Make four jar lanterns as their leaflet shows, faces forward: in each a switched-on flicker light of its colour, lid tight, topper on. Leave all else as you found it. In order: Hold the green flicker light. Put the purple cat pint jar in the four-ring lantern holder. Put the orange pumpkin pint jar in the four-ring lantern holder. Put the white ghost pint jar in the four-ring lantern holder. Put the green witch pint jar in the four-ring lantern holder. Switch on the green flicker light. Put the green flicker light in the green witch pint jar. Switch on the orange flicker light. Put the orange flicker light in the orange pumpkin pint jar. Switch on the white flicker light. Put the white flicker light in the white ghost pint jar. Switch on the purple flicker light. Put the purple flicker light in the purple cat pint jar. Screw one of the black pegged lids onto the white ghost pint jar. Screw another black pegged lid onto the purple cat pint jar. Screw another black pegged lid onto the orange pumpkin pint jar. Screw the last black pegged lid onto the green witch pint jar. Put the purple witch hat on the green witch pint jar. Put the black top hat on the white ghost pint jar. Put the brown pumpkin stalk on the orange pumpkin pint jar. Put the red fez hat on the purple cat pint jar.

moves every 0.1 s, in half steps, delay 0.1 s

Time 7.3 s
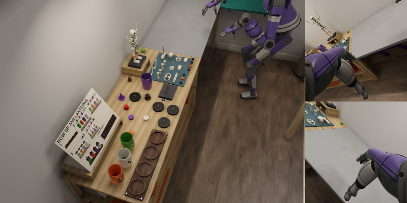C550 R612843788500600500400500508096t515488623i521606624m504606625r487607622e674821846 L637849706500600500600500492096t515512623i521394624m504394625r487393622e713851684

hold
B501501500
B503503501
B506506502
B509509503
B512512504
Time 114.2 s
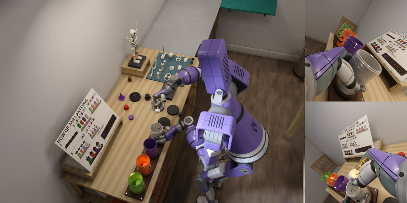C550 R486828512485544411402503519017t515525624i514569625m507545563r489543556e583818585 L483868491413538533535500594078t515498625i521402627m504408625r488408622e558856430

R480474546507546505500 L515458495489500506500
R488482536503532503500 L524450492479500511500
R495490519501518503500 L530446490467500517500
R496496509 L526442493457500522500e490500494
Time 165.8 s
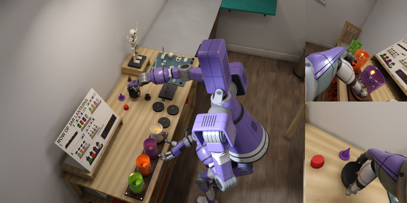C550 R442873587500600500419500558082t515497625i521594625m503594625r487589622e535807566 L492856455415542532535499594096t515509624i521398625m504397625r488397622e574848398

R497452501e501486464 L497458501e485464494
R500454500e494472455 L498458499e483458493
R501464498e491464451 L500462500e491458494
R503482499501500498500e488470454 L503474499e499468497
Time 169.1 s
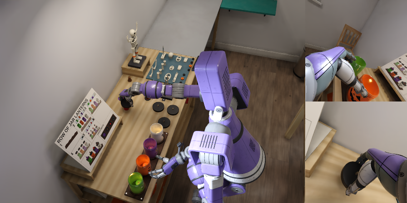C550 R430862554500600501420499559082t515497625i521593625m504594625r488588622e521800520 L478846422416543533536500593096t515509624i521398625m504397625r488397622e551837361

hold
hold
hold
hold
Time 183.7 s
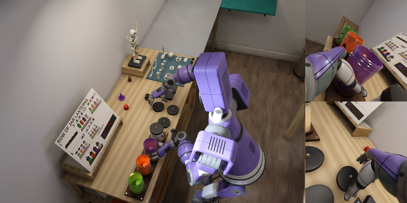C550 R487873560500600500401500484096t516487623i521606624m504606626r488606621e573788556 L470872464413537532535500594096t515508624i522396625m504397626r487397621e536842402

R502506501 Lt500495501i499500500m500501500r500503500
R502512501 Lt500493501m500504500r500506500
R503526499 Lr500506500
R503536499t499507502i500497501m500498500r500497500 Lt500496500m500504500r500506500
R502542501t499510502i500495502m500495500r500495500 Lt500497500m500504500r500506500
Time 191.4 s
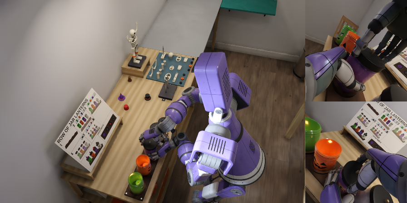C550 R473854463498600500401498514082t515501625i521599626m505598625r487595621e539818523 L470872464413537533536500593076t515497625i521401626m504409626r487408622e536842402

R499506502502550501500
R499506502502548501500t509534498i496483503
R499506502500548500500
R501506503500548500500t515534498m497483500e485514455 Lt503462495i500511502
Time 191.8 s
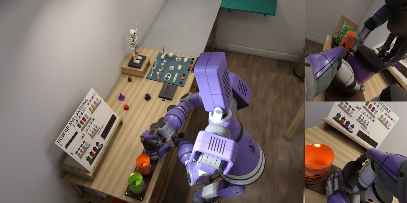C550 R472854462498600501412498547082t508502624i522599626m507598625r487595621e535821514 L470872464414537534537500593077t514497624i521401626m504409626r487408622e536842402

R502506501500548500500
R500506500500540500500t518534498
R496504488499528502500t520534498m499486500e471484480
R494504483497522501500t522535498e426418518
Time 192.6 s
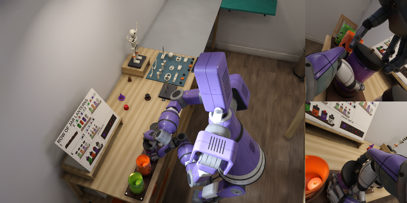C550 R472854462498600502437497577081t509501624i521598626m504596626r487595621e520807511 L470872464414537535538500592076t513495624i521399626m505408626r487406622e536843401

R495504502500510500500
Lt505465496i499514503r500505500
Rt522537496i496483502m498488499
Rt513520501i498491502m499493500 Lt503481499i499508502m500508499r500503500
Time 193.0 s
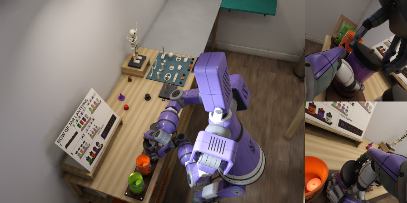C550 R473854463499600502438497579082t511500624i520598626m504596626r487595621e520806510 L470872464414537536538500592076t513495624i522399626m505408626r488406622e536843400

Rt501502500i500499500m500499500 Lt500498500i500502501m500501500r500501500
Rt500499500i501500500m501501500r500501500 Lt500501500i500501500m500499500r500499500
Rt501499500i500501500m501502500r500502500 Li500499500m500498500r500498500
R498502499t502500501i500502500m500503501r500503500 Lt499500500m500498500r500497500
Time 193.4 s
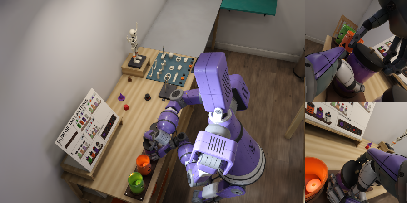C550 R472854463499600502440497580086t509497623i521600626m504597626r487595621e520807510 L470872464414537534537500593081t514498624i522398625m505407626r488405622e536843401

Rt502500500i499502499m500503500r500503500 Lt500501500i500498500m500497500r500497500
Rt503492499i500503499m500507500r500510500 Lt500510500i500499500m499492500r500492500
Rt505490498i501505498m500507499 L499500502t501513499i500499500m499492499r500492500
Rt504492499i501506498 Li499499500m499495499r500495500
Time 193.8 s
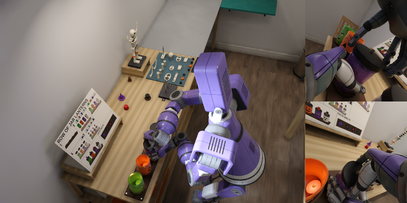C550 R472854463498600502441497581096t512491623i520601626m504603626r487604622e520807509 L470872464413537533536500593092t513505624i522395624m505400627r488398622e536843402

Rt502498500 Lt501503500i499499500r500500499
Rt501501501i500503499 Lt501499501
hold
hold
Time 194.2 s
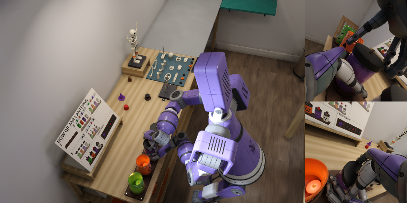C550 R472854463498600502441497581096t515487623i521604625m504606626r487606622e520807509 L470872464413537533535500594096t515510624i521394624m504397626r488397621e536842402

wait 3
Li501499500
hold
Li501499500
hold
hold
R500490500500490500500 Li499500500
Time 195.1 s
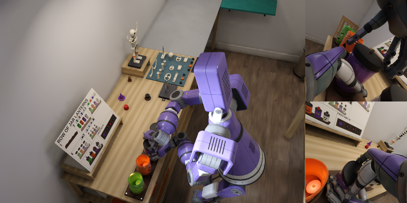C550 R472854463498600502441497581096t515487623i521604625m504606626r487606622e520807509 L470872464413537533535500594096t515509624i522394624m504397626r488397621e536842402

R499476502500476500500
R499452508500460500500
R498428516500448500500e504444566
R496406531498444499500e513428582 L504492500
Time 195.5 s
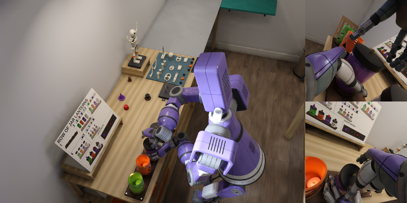C550 R472847464498600502426497567096t515488623i521604625m504606626r487606622e520803514 L470872464413537533536500593096t515509624i521394624m504397626r488397621e536842402

R495396545498446499500e526424588 L510480497
R492400564500452500500e543426592 L517462494
R490416575500456500500 L523444490499502497500
R488442579500460500500 L521420489494508493500
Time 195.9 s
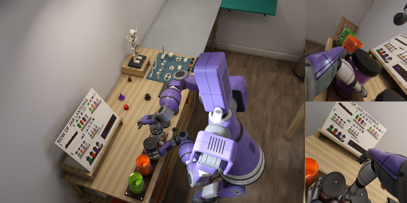C550 R471827474497600501407497535096t515488623i521604625m504606626r487607622e525788532 L473867463413538533536500593096t515509624i521394624m504397626r488397621e537843401

R490466574498464499500 L517402490490516487500e492502467
R493484555500474500500 L509390493487524480500e478500470
R496496533500486500500 L500394496482532474500i500501501e469498481
R497500514500494500500 L494416498479536470500i500503501e463496490
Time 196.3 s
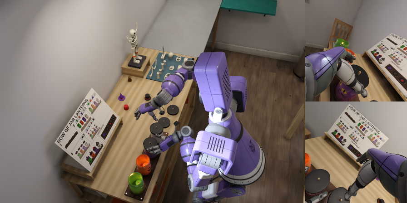C550 R469821487497600500401497513096t515488623i521604625m504606626r487607622e538781545 L477847462424550541548502588096t515509624i521394624m504397626r488397621e536843394

L493438497478538470500
L494466500481534473500
L496486500485526479500
L498496499492514488500
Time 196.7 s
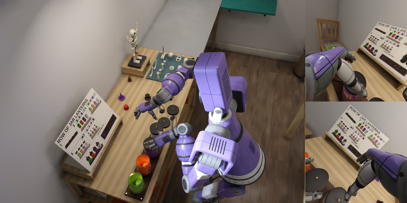C550 R469821488497600500401497512096t515488623i521604625m504606626r487607622e540780547 L476837462448570549569501573096t515509624i521397625m504397626r488397621e529842393

Le507502503
R500500500
L499502502500500500500
hold
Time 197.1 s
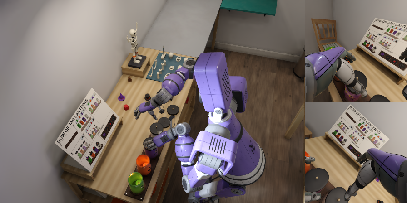C550 R469821488497600500401497512096t515488623i521604625m504606626r487607622e539781546 L476836461452573549572500570096t515509624i521397625m504397626r488397621e529842393

hold
hold
B502504505
B504510515
B507518525
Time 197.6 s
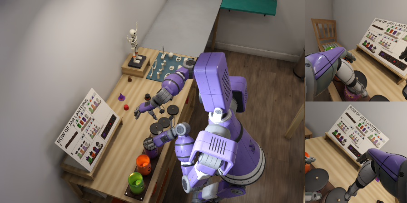C550 R468821488497600500401497512096t515488623i521604625m504606626r487607622e539781546 L476837461452573549571500570096t515509624i521397625m504397626r488397621e529842393

B509526534
B511531541
B512534545
L501500498 B512535547
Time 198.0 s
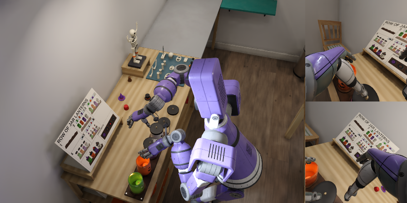C550 R457821470497600500400497503096t515488623i521604625m504606626r487607622e522781535 L467837445448573544565500576096t515509624i521397625m504397626r488397621e526842381

B511534545
B510530540
B509524533
B507518525
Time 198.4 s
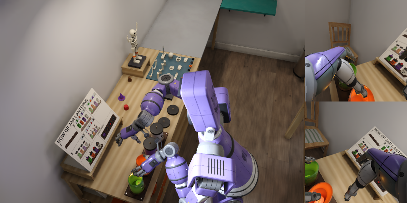C550 R444821443497600500401497490096t515488623i521604625m504606626r487607622e500781516 L457837419443573537555500584096t515509624i521397625m504397626r488397621e524842364

B504511515
hold
hold
hold
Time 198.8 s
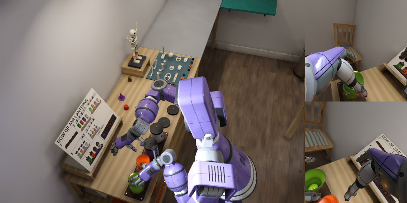C550 R439821432497600500401497485096t515488623i521604625m504606626r487607622e492781507 L454837408441573534550500586096t515509624i521397625m504397626r488397621e523842357

hold
hold
hold
hold
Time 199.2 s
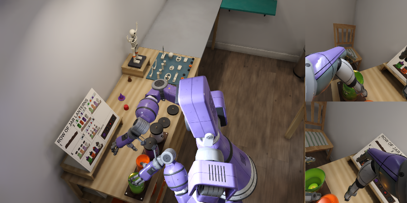C550 R440821433497600499401497485096t515488623i521604625m504606626r487607622e492781508 L454837409441573534550500586096t515509624i521397625m504397626r488397621e523842358

hold
R496492509500494500500 L505508510501498503500
R493484523500486500500 L512516524503496508500
R498476549500476500500 L528522550507494516500
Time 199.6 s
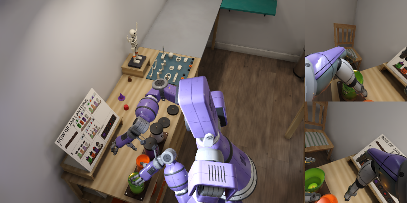C550 R439820434497600499402497482096t515488623i521604625m504606626r487607622e493780508 L455838410440572534549500587096t515509624i521397625m504397626r488397621e524842358

R507474574500464500500 L540528572511492521500
R527478595500452500500 L546536585515490527500e535504542
R544484608501446498500 L545548587515488532500e534500546
R559492612499444497500 L532564566515488532500e525500536
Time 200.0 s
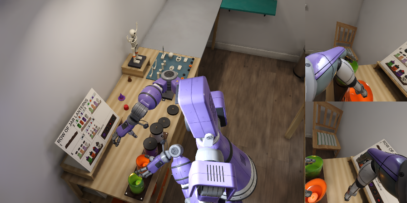C550 R442815450498600499411498455096t515488623i521604625m504606626r487607622e506776520 L462844425426558535543501590096t515509624i521397625m504397626r488397621e530843365

R567498614499442497500 L518584546515488527500e504498523
R571502619500442500500 L500598526513492522500e480496513
R570500616500444500500 L486594514509494514500e459492512
R570500616501442498500 L478582506504498506500e454492512
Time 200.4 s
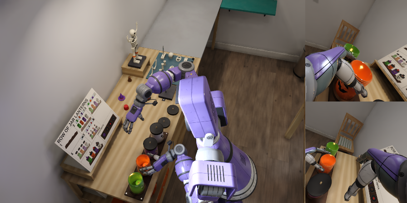C550 R456814473498600499435497424096t515488623i521604625m504606626r487607622e531771532 L464860434414539533536501593096t515509624i521397625m504397626r488397621e531843370

R572502617501442496500 L476562506e460492514
R572502617501442496500 L483538506501500498500e471494512
R573502615501442496500 L490522505e479494509
R570510607501442498500 Le484496502
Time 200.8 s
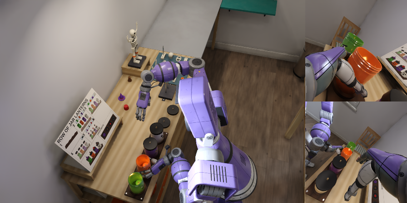C550 R470814497499600499471499404096t515488623i521604625m504606626r487607622e545767534 L460872435413537533535500594096t515509624i521397625m504397626r488397621e523841373

R565522597501442498500 L498504499
R556550580501440496500
R549576560501440496500 L500500500
R539604537503442497500
